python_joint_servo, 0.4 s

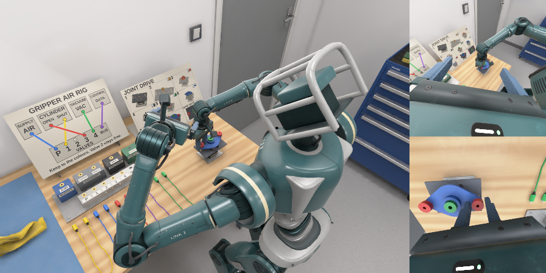R joints 93 8 -103 83 -86 79 -117, 457 24 910, 0 -1 -100, -19 98 -1, 32. L joints 50 67 17 129 -64 87 -1, 317 238 1285, 57 -70 -43, -81 -54 -21, 110. Torso joints 394. Base. Camera -188 565 1818, 53 -46 -71, -64 -77 2
right.servo_j([1.616, 0.137, -1.794, 1.449, -1.499, 1.370, -2.038])
right.gripper.move(0.032)
left.servo_j([0.868, 1.177, 0.298, 2.260, -1.123, 1.519, -0.011])
left.gripper.move(0.110)
torso.move(0.394)
base.move(0.000, 0.000, 0.000)

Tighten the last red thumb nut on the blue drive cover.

right.servo_j([1.618, 0.136, -1.793, 1.446, -1.495, 1.374, -2.820])
right.gripper.move(0.000)
left.servo_j([0.875, 1.181, 0.291, 2.257, -1.120, 1.517, -0.011])
torso.move(0.393)
